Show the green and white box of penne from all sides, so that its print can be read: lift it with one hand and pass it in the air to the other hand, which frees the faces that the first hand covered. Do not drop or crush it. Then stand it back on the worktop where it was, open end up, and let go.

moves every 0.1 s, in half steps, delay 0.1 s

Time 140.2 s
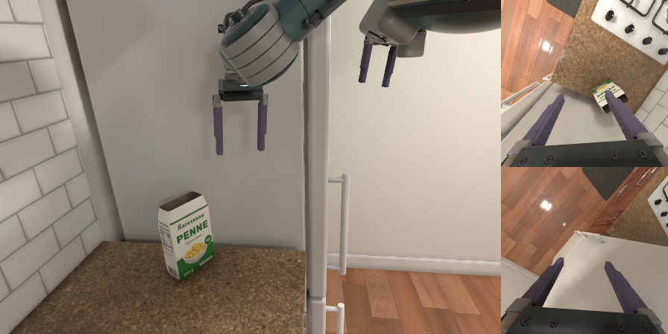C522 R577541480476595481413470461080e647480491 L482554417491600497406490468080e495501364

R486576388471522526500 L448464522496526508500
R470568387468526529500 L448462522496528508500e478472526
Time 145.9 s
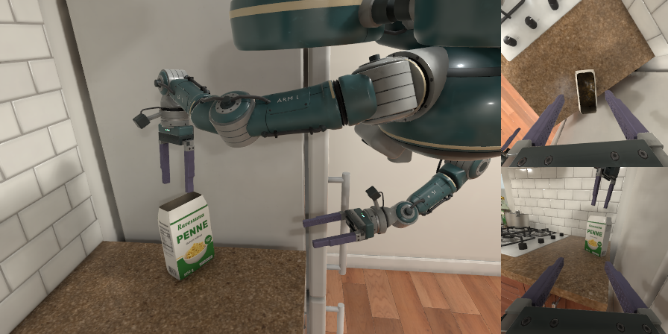C522 R521614423401509489489500599080e627584447 L445581429491599489425500566080e486535395

hold
hold
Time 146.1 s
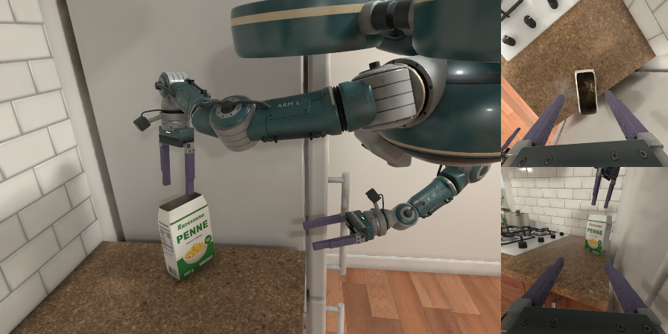C522 R521615423401509489489500599080e627584448 L445581429491599489425500566080e486535395

hold
hold
L498516501499500503500
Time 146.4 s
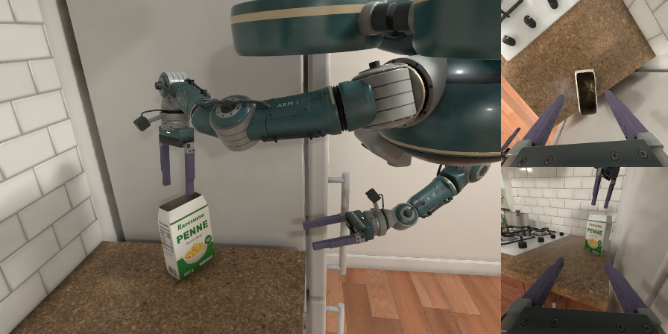C522 R521615423401509489489500599080e627584448 L445581429491599489425500566080e486535395

L496532501497500503500
L497548503495500504500
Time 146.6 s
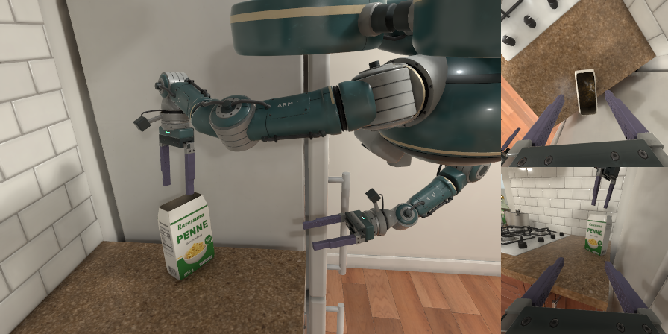C522 R521615423401509489489500599080e627584448 L445583429490599488425500566080e486536395

L497558503495500504500
L497568503
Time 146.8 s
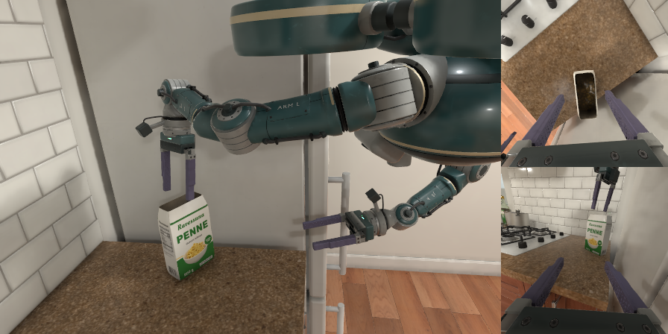C522 R521615423401509489489500599080e627584448 L444586430489599487425500566080e486537395

L497576503499500503500
L499576503
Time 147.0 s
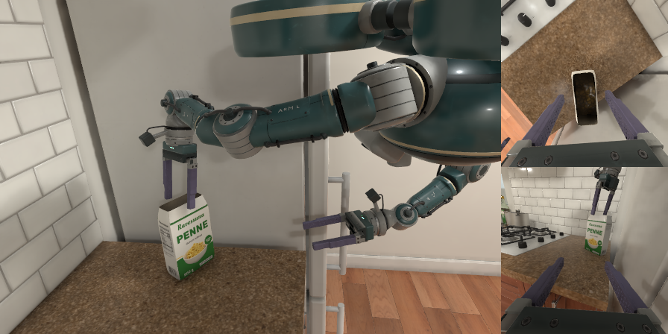C522 R521615423401509489489500599080e627584448 L444594430488598486425500566080e487541397

L501572502
L500562500
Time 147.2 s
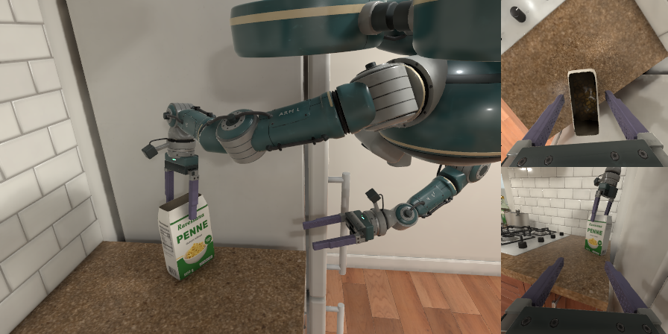C522 R521615423401509489489500599080e627584448 L444602430488598486425500566080e489543397

L498552501500500500495
L498540501
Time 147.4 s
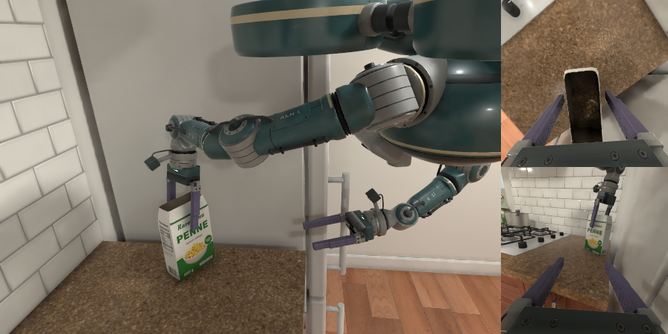C522 R521615423401509489489500599080e627584448 L444607430487598486425500566080e490545399

L500528500
L500516500
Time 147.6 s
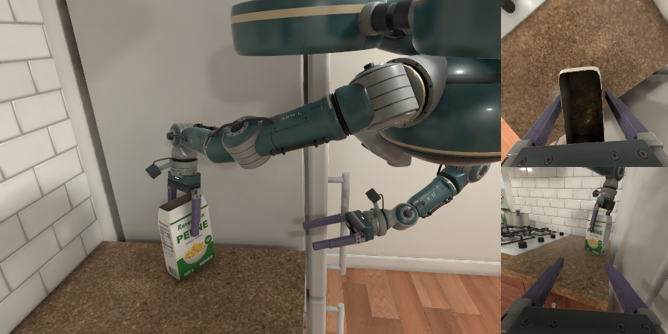C522 R521615423401509489489500599080e627584448 L444611430488598485425500566076e490546400

L500506500501500502495
hold
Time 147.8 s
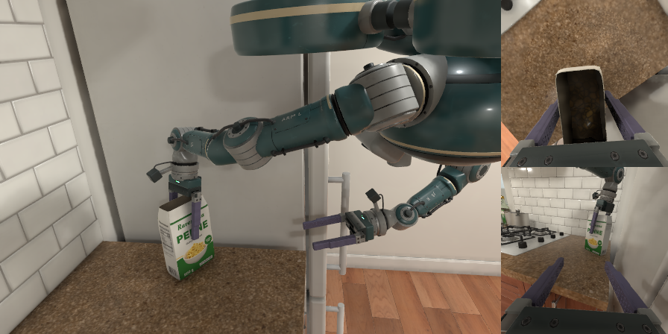C522 R521615423401509489489500599080e627584448 L444612430488598485425500566071e490546400

L500500500500500500495
hold
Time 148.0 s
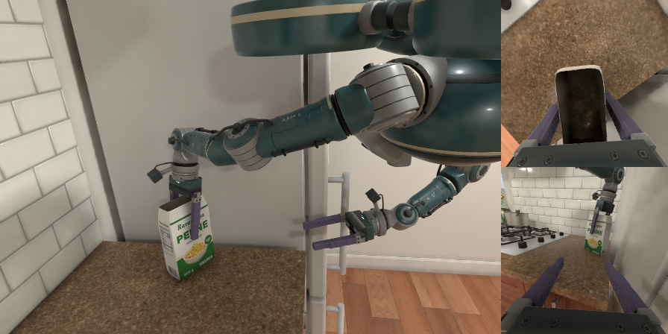C522 R521615423401509489489500599080e627584448 L444612430487598486425500566070e490546399

L500500500500500500495
hold
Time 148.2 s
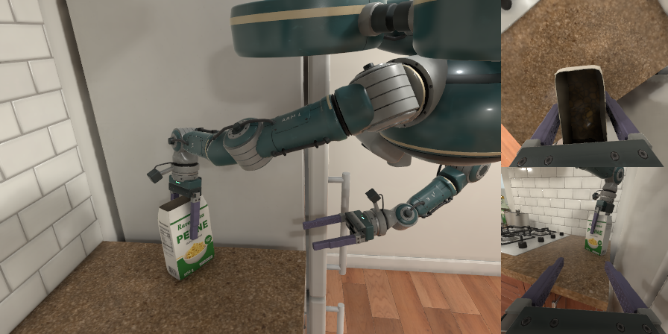C522 R521615423401509489489500599080e627584448 L444613430487598486425500566065e490546400

L500500500500500500495
hold
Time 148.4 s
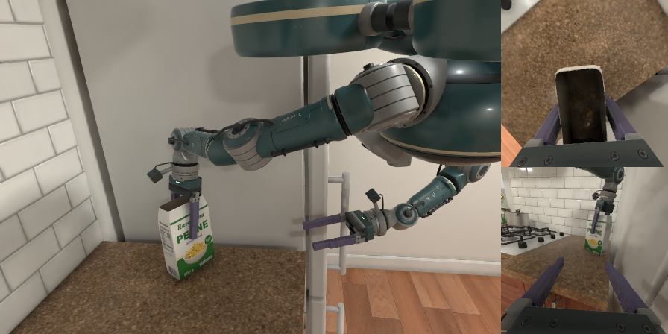C522 R521615423401509489489500599080e627584448 L444612430487598486425500566060e490546400

L500500500500500500495
hold
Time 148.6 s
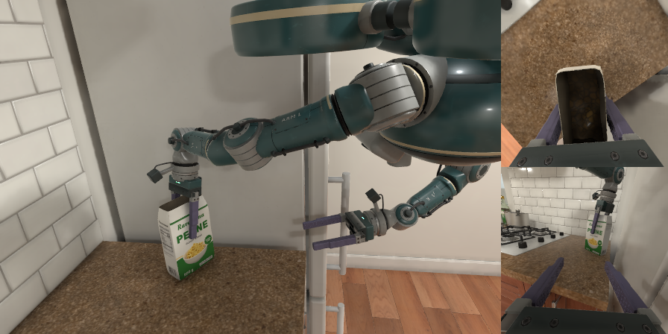C522 R521615423401509489489500599080e627584448 L444612430487598485425500566056e490546400

hold
L508500499500504500500
